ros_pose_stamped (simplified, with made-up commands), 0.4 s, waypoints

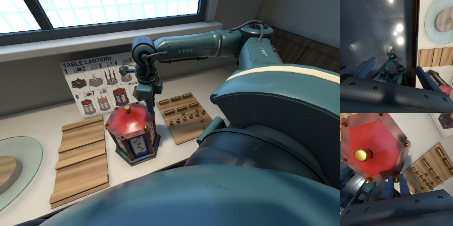R 375 -290 1006, 0 1 -100, 55 -84 -1, 16. L 299 332 1200, -1 0 -100, 70 -71 0, 110. Base. Head -49 48. Camera 81 -60 1372, 44 -51 -74, -76 -66 0
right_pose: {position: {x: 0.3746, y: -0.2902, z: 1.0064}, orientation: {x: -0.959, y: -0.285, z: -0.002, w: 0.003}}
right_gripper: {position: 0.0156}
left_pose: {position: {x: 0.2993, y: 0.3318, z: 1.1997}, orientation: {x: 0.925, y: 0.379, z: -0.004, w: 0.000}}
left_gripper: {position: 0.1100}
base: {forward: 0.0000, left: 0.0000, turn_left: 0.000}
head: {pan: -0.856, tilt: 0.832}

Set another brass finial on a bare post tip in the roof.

right_pose: {position: {x: 0.3746, y: -0.2902, z: 0.9964}, orientation: {x: -0.961, y: -0.277, z: -0.001, w: -0.003}}
right_gripper: {position: 0.0005}
left_pose: {position: {x: 0.2996, y: 0.3319, z: 1.2001}, orientation: {x: 0.926, y: 0.378, z: -0.004, w: -0.002}}
base: {forward: 0.0003, left: -0.0001, turn_left: 0.000}
head: {pan: -0.855, tilt: 0.832}
